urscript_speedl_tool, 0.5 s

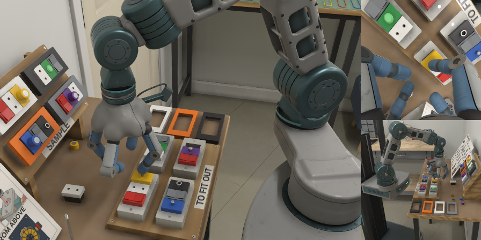R -107 519 574, 0 100 0, -22 0 -97, 48, tips 0 -33 129, 32 0 157, 0 34 127, -32 0 158. Base. Camera 1453, 0 58 81, 100 0 0

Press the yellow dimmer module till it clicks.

speedl(in_tool([0.002, 0.000, 0.035, 0.00, 0.00, 0.00]), a=5)
rq_move(179)
set_thumb([0.000, 0.000, 0.000])
set_index([0.004, 0.000, 0.002])
set_middle([0.000, 0.000, 0.000])
set_ring([0.000, 0.000, 0.000])
set_base([0.000, 0.000, 0.000])
